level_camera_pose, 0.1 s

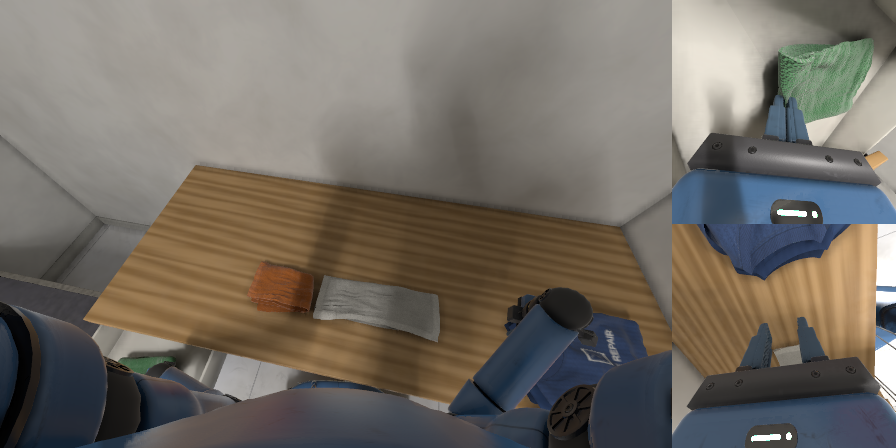R 460 719 194, 16 98 12, -33 17 -93, 38. L -549 1002 101, -43 90 9, -90 -43 7, 6. Base. Head 3 54. Camera 1712, 0 81 58, 100 0 0
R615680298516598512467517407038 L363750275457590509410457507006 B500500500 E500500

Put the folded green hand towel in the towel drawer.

L365752275463592507407462504004
